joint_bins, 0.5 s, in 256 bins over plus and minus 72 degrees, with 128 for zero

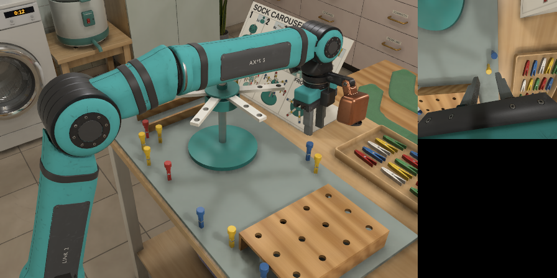R joints -15 13 82 -5 84 79, 780 172 154, 4 -8 -100, 90 44 0, 35. Camera 297 -625 807, 20 77 -61, 96 -27 -3

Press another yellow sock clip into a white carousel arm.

130 129 131 131 125 125 82
